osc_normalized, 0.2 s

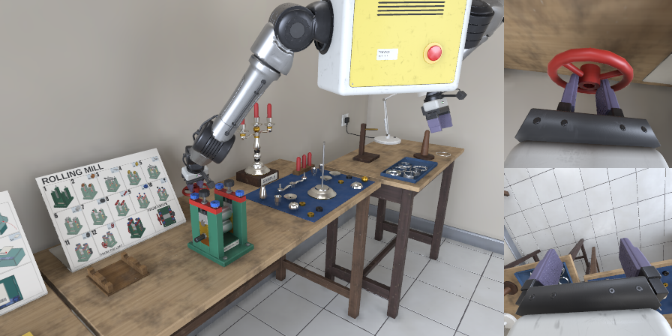R 326 -422 321, -31 -21 -93, -57 82 0, 94. L 501 518 87, 44 9 -89, -41 91 -11, 31. Base. Camera -878 466 625, 94 -13 -32, -14 -99 -2

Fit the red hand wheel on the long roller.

[0.000, 0.000, 0.000, 0.000, 0.000, 0.000, -1.00, -0.045, 0.010, 0.284, -0.175, -0.056, 0.136, 1.00, 0.000, 0.000, 0.000]
